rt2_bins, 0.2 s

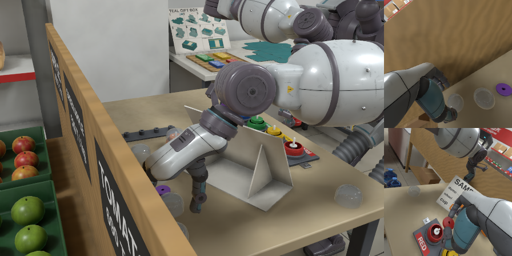R 623 228 99, 3 1 -100, 86 50 3, 16, tips 25 33 133, 26 82 136, 9 56 78. L 1025 403 71, -1 -1 -100, -100 -1 1, 66, tips 21 -15 153, 30 -101 155, 6 -101 154. Base. Camera 1214 884 477, -38 -82 -43, -91 42 1

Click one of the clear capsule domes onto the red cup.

0 127 129 123 128 128 128 255 128 128 128 128 128 128 128 128 128 129 128 121 128 128 128 114 128 128 128 128 128 128 128 128 128 128 128 128
